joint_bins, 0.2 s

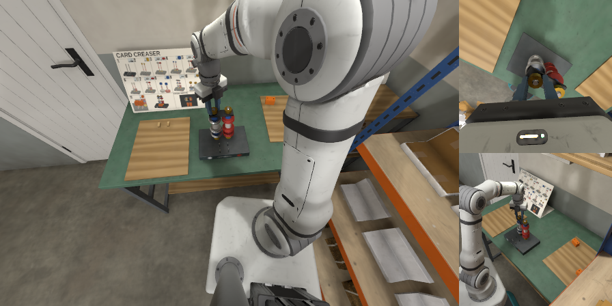R joints -34 13 104 0 63 166, 455 262 219, -1 0 -100, 74 -67 0, 29. Torso joints 449. Base. Camera -8 156 646, 53 5 -85, 9 -100 0

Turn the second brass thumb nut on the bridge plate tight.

128 128 128 128 128 129 3 128 128 128 128
